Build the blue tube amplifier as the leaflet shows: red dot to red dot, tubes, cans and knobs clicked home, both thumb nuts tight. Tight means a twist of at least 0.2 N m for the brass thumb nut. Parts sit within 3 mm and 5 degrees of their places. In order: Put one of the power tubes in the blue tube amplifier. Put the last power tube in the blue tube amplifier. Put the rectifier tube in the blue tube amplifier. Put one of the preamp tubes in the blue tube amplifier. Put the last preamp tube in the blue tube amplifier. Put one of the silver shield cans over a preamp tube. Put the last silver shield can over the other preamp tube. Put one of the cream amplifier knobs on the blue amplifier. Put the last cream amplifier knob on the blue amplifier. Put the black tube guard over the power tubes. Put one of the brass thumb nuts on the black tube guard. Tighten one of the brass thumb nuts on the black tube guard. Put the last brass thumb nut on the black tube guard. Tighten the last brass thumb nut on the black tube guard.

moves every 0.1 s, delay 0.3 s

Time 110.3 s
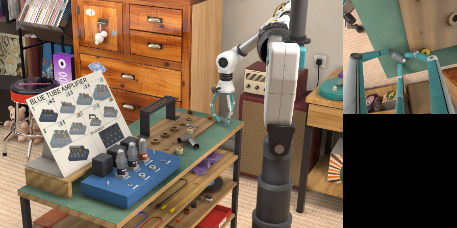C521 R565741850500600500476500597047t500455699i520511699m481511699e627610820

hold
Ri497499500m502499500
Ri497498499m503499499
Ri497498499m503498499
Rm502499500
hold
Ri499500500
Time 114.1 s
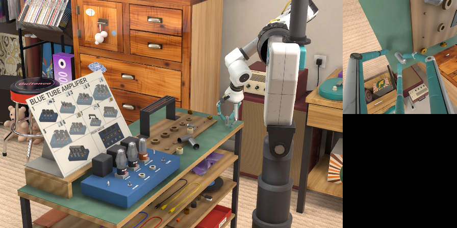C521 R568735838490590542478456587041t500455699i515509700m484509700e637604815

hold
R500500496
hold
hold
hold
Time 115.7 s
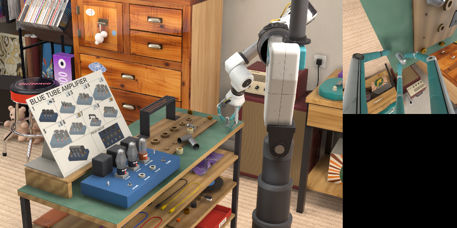C521 R569736837489587549479450584044t500462700i520512700m479512700e636607816

hold
R500499499
hold
hold
R500499500497500499500t500503499i497498499m503499499
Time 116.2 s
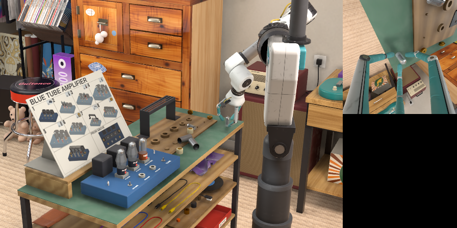C521 R569736837489587549479450584036t500476700i521512700m478512700e636607816

R500498502492500498500t500510497i489493497m511494497
R500496505486500497500t500503499i497498499m503498499
R499495506482500496500t500509498i490494497m510494497
R498494508478500496500t500496502i504503502m497502502
R496493509476500496500i504503502m497503502e495491501
R496493510476500496500i505505502m495504502e495498502
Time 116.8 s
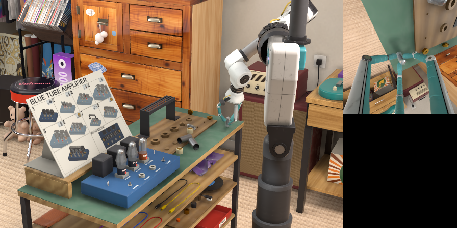C521 R569736837492592538477461589023t500482698i515508698m484509698e637604815

R495493510478500496500t500498500i502502500m498502500
R496495507481500497500i500500499m500500499
R497496504485500498500m501499500
R498497501
hold
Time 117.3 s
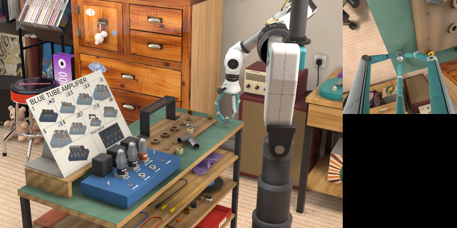C521 R569734839499600509476491597031t500479700i519512700m481511699e635602816

hold
hold
hold
hold
hold
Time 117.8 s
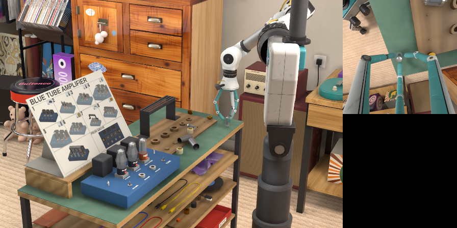C521 R568734839499600501476499597030t500479699i519511699m481511700e634603817

Rt500505500i497498501m505497500
hold
Rt500505500i496498500m505497499
Rt500505500i495497500m505497500
Rt500505500i495497500m505497500
Rt500501500m501500500
Rt500507497i491494496m509495496
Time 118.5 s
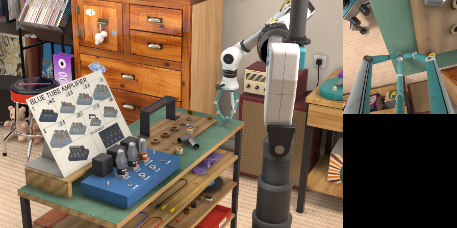C521 R568734839499600501476499597020t500484699i515509700m486508699e634603817

Rt500515494i482489491m519489491
Rt500518493i478487489m523487489
Rt500514495i482490492m518489492
Ri483490493
hold
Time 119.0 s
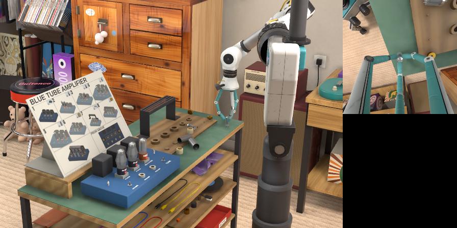C521 R568734839499600501476499597015t500487699i513508699m489507699e634603817

hold
R499486498
R497474495
R487470478500501500500
R475474457500502500500
R464481440500503500500e489503506
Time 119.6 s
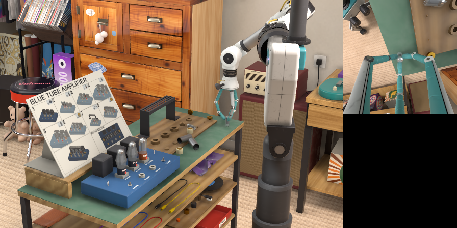C521 R568732839499600501476499597015t500487699i513508699m489507699e634603816

R458485431500504500500
R456487427500504500500
R455488426500504500500
R455489425500503500500
R455489425500503500500
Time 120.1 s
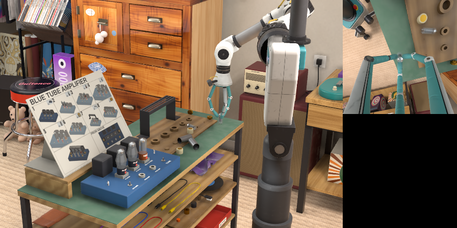C521 R555723818499600501480499598015t500487699i513508699m489507699e631603818

R455489425500503500500
R455488425500504501500
R455488425500504501500m517488493
R455488425500504501500
R456489425500504500500e418536498
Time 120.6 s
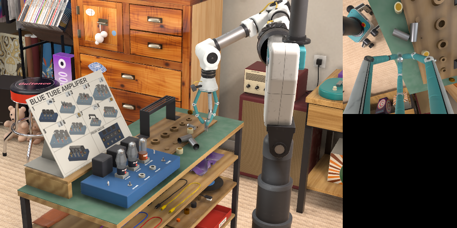C521 R537719789499600501484499599015t500487699i513508699m489507699e611613824

R456489425501504500500e413532492
R456488425
R456488425501503501500i482489492m518488491
R457488425500503501500
R456488425500504501500t500514495i481488492m519487491
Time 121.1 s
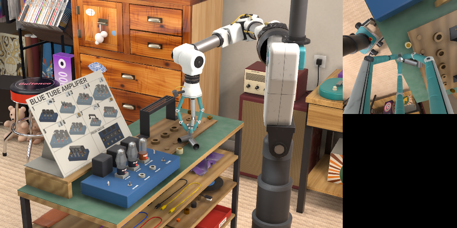C521 R519715760499600502490498599015t500487699i512508699m488507699e577627823

R457489425500504501500t500515495
R456489425500504501500i480488491m520487491
R457489425501503501500m521487491
R457488425501503501500t500516494i479487490e433505441
R456488425500503501500t500517494m522487490
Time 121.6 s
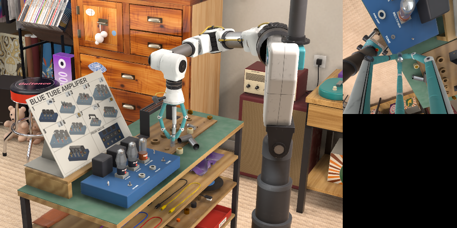C521 R501711730499600502495498600015t500487699i512508699m488506699e542636807

R457489426500504501500i478487490
R460494430500504501500m523486490
R465501438
R476511457500502501500
R487519477t500519493i476485489m524485488
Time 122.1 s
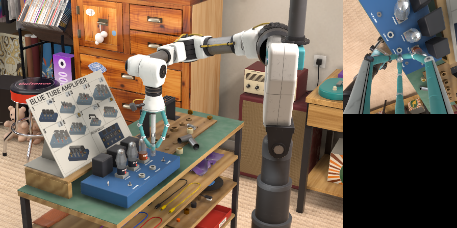C521 R483707701499600503499497600015t500487699i512508699m488506699e517638781

R496517492500501501500m525485488
hold
hold
hold
R501500499500500501500
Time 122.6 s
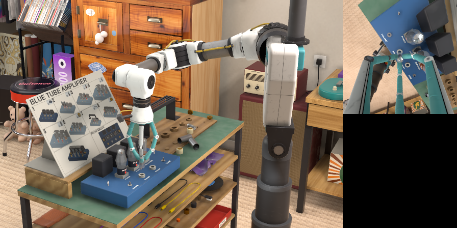C521 R477713691498600504501496600014t500487699i512507699m488506699e512640771

hold
hold
R501501499
R501503499
R501508499501501500500
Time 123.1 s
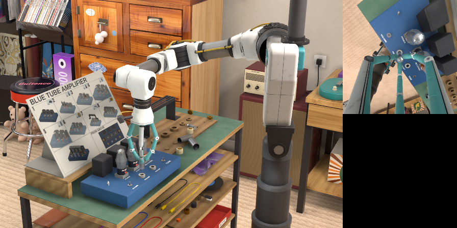C521 R477713691497600503502497600014t500487699i512507699m488506699e512641771

R501512499
R501514498
R501512498
R501508499
hold
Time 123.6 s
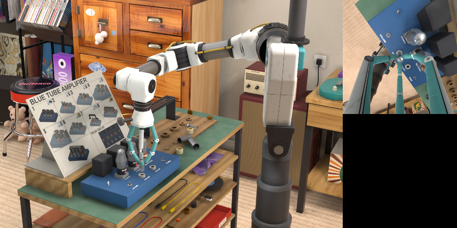C521 R477716691497600504502496600014t500487699i512507699m488506699e512642770

hold
hold
hold
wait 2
R502499498
hold
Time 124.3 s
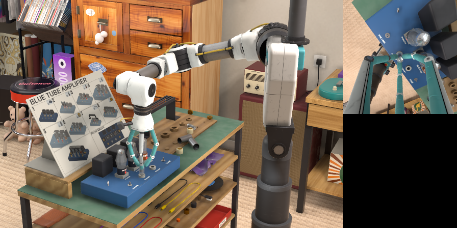C521 R477719691497600504502496600014t500487699i512507699m488506699e512644770

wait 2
R502499499t500523491i470482485m530482485
R502501499t500536483i455473472m545473472
R502503499t500540480i452471468m549471467
R502506499i451471467
R501507499i451470467m549471467
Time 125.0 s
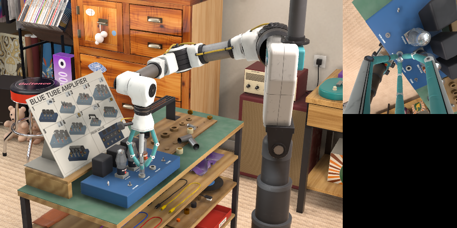C521 R477719691497600504502496600014t500487699i512507699m489506699e513644770

R501509499t500538481
R501511499500500499500
R501513499
hold
hold
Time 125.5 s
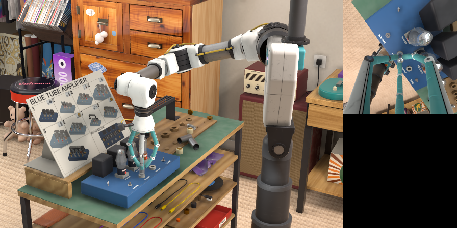C521 R477720691497600504502496600013t500489697i512509698m489506698e513644770

hold
R502507499
R502501499
R502498499
R502496499
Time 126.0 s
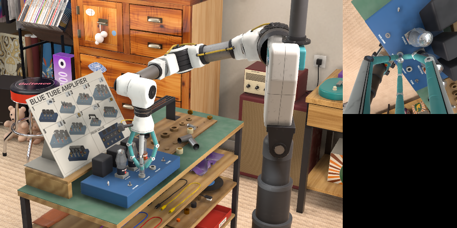C521 R477720691497600504502496600013t500489697i512509698m489506698e513644770

R502496499
Rt500539481i451470468m549472468
hold
hold
R502496499t500484501i510506500m491505500
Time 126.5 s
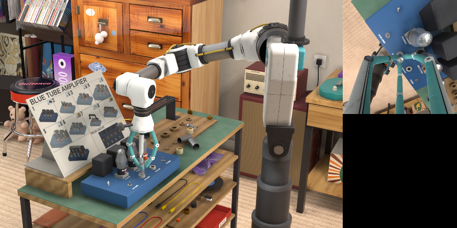C521 R477720691498600504502496600013t500489697i512508699m489506698e512644770

Rt500485500i513507499m488507499
Rt500485500m489506498
Rt500482500i510506500m489507500
Rt500480501i499499501m499501501
Rt500485501i495497501m502499502
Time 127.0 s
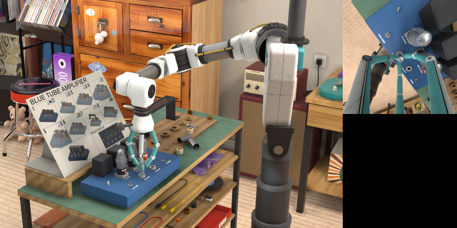C521 R477720691498600504502496600025t500480697i516511698m485508697e513644770

Rt500493502i494496502m504497502
Ri497497501m503498501
hold
hold
hold
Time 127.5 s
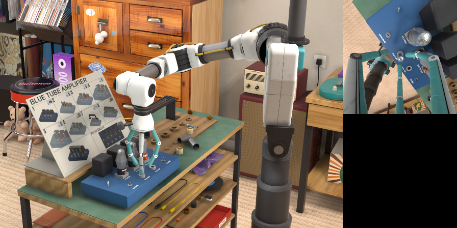C521 R478719691498600504502496600049t500456699i520513699m479512699e512644770

R502487498500499500500
R502474498
R502454501500496500500
R504444508500493500500
R511450528500490500500
R519467549500488499500
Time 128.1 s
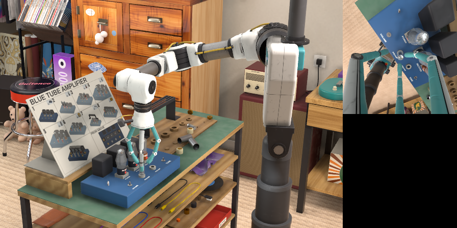C521 R478713691498600504501496600047t500456700i520511700m480511699e512641770

R525488567500488499500
R527501576500488499500
R528510578500489499500
R529514578500489499500
R529515577500489499500
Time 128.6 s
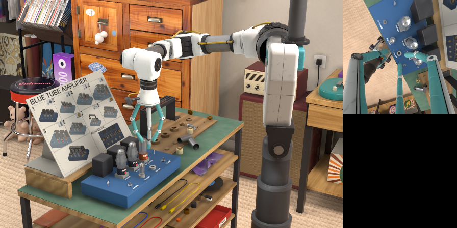C521 R484701710498600503486497599047t500456700i520511700m480511699e521634789

R529515577500489499500
R528515577500490499500
R528515577500490499500
R528515577500490499500
R528515578500489499500
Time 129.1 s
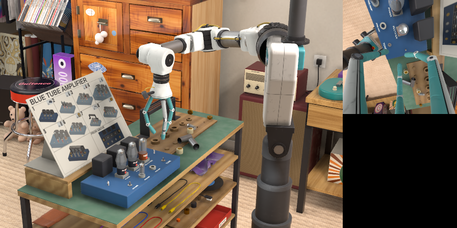C521 R495707741498600502471498596047t500456700i520511700m480511699e548632811

R528515578500489499500
R529515578500489499500
R529515578500490499500
R529515578500490500500
R528515579500489500500
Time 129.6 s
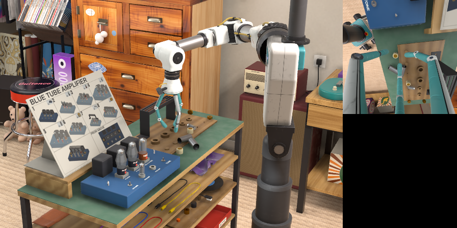C521 R505714773499600501458499591047t500456700i520511700m480511699e577627823

R528514578500489500500
R528514578500489500500
R528514578500489500500
R527514576501490500500
R525514570501490500500
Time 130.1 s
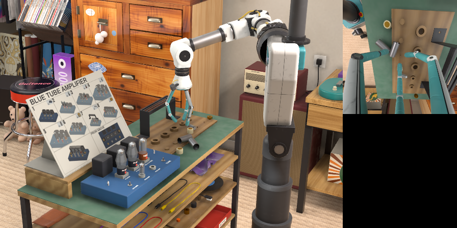C521 R516720804500600500445500583047t500456700i520511700m480511699e598619825

R519516551
R512518532500495500500
R506515514
hold
R501502500
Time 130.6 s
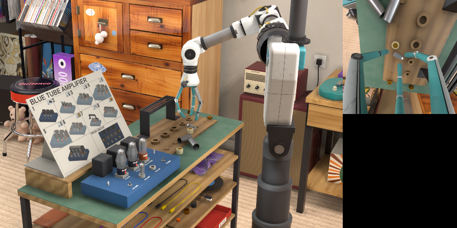C521 R524726828500600500436500577047t500456700i520511700m480511699e606616825

hold
hold
R502509498501500500500
R503520497
R503527497
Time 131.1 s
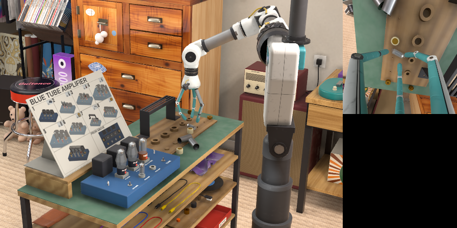C521 R525730831500600500435500576047t500456700i520511700m480511699e605616825

R502526498
R501517499
R501509498
hold
hold
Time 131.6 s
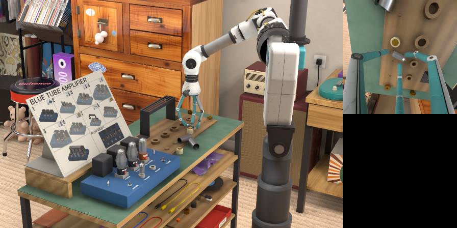C521 R526738831500600500435500576047t500456700i520511700m480511699e602619825

hold
Ri498499500m501500501
hold
hold
Ri498499500m502499500
Ri498499500m503498500
Ri498499500
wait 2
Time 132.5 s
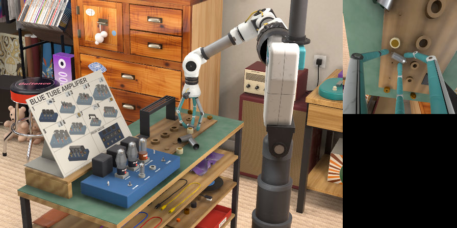C521 R526739831500600500435500576044t500456700i517510700m482510700e602619825

Rm501500499
hold
hold
hold
R500497499499501500500
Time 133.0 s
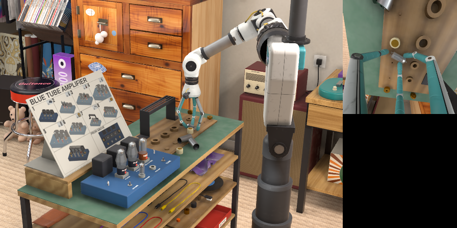C521 R526739831500600500435500576041t500456700i516509700m484509700e602619825

R500495499497501498500
R499493500492501493500
R499491501486500488500
R498490501479500483500e461523499
R498488501476500481500e451525497
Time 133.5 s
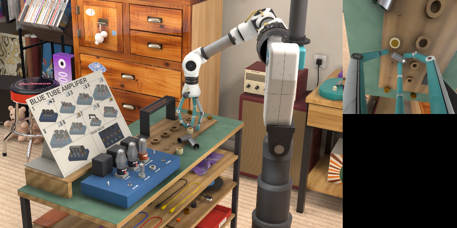C521 R526739831501600499435502576041t500456700i516509700m484509699e601620825

R500487497482500485500
R503486493491500493500
R509488488505500504500
R514490485517500513500
R515492483523500519500
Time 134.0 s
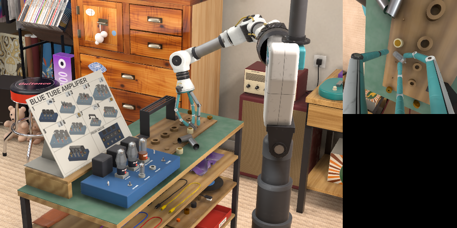C521 R527735830522594474439534572041t500456700i516509700m484509699e588626825

R514493482525500521500i499499500
R513496482525500522500
R512497482524500521500
R512499482523499520500
R511500483521499519500
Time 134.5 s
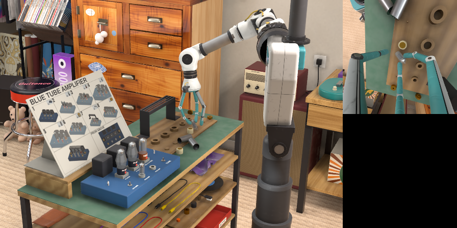C521 R530733826504600497436505576041t500456700i516509700m484509699e608616825

R510501485519499517500i498500500m501499501
R508501488516500515500
R505500491511500511500m501499500
Ri499500499
Ri500501500
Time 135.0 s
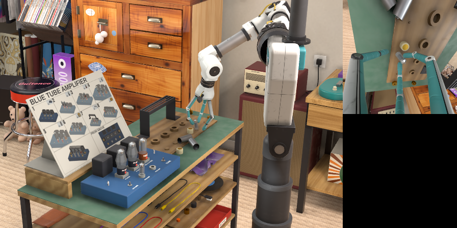C521 R533733822478594527439466571041t500456700i516509700m484509700e617610823

hold
hold
hold
R501500497
R501500496
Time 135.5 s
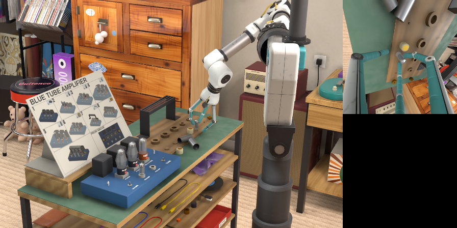C521 R533733821471590533442456569041t500456700i516510700m484508700e618610823

hold
hold
hold
R500499498
hold
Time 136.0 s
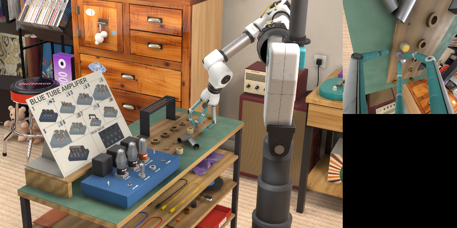C521 R533733821471590533442456569041t500456700i516510700m484508700e618610823

hold
hold
Rt500510500i505504500m495502500
Ri507504500m493504500
Rt500510500i507504500m493504500
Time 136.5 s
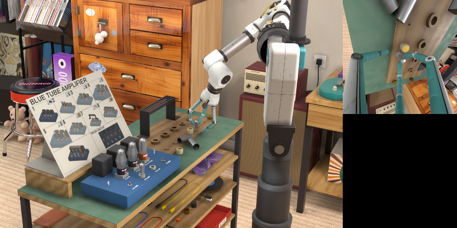C521 R533733821471590533442456569041t500456700i516510700m484508700e618610823

Rt500509500i502500500m498502500
Rt500509500
Rt500507500
Rt500504500
hold
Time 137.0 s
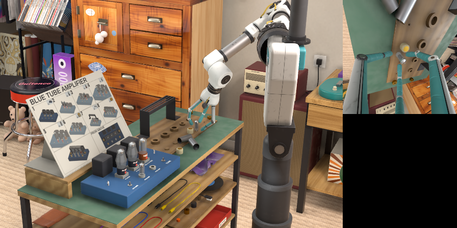C521 R533733821471590533442456569040t500472700i522513700m478512700e617610823

hold
hold
hold
hold
hold
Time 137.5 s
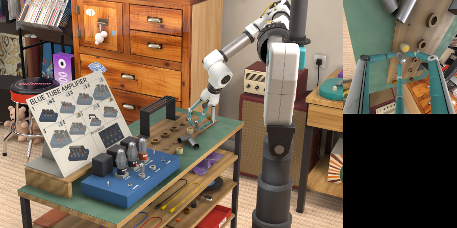C521 R533733821471590533442456569037t500476700i522513700m478512700e617610823

hold
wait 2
R500498500497500497500t500501500i498499500m501500500
R499497502493500493500t500506498i491495497m508496497
R497496505488500489500t500503500i497498500m502499500
R494495507483500486500t500506499i493496498m507496498
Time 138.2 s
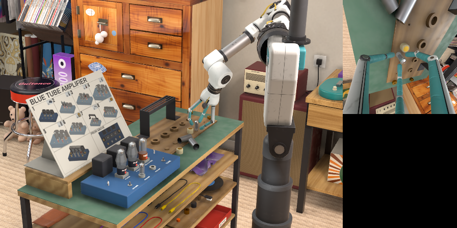C521 R533733821472590533442457569036t500476700i521513700m478512700e617610823

R492495507480500484500t500511497i486492495m514492496
R491494507480500484500t500498501i502501501m499501501
R492495505482500486500m496503502
R494495503486500490500i506506502m495505502
R497496500491500494500t500498500i503503500
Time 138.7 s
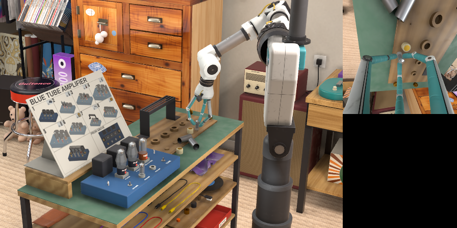C521 R533733822490599513436484575017t500486697i514506698m485506698e614612824

Ri501501500m500501500
Ri499499500m501500500
Ri499499500
hold
hold
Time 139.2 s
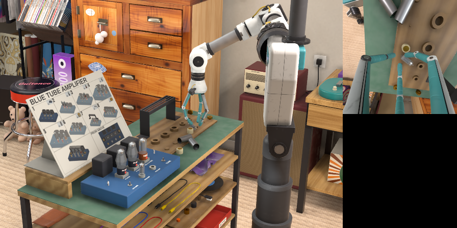C521 R532732823500600500436500576031t500479699i519511700m481511700e609614825

hold
Rt500505500i495497500m505497500
hold
Rt500505500i495497500m505497500
Rt500505500i495497500m505497500
Rt500505500i495497500m505497500
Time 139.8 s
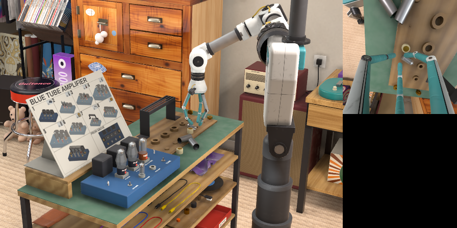C521 R532732822500600500436500576022t500482699i515509700m485509700e609614825

Rt500505500i495497500m505497500
Rt500505500i495497500m505497500
Rt500505500i495497500m505497500
Rt500505500i495497500m505497500
Rt500505500i496498500m504497500
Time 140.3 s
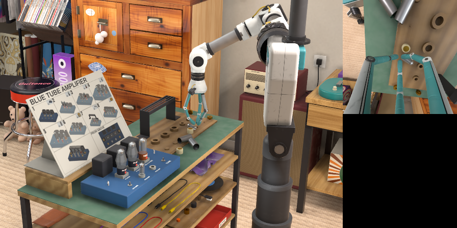C521 R532732822500600500436500576008t500489699i509505700m492505700e609614825

Rt500501500i497498499m503498499
Rt500505498i492496497m508495497
Rt500506498i492495497
Rt500506498i492496497
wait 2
Rt500496499i505503499m495503499
Rt500495499
Rt500495499i505503499
Rt500492501i506504500m494503500
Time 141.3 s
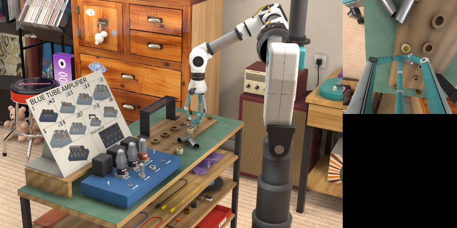C521 R532732822500600500436500576000t500494700i505503700m495503700e609614825

Rt500491501i507504500m494504500
Rt500491501i507504500m493504500
Rt500492500i506504500m493504500
Rt500491500
Rt500491500
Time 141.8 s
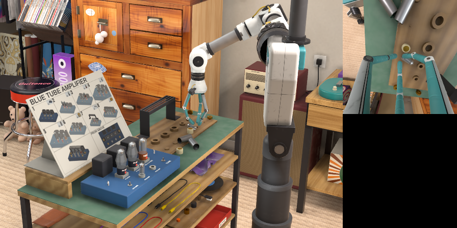C521 R532732822500600500436500576020t500482700i514508699m487508699e609614825

Rt500490500
Rt500490500
Rt500490500
Rt500490500
Rt500492500
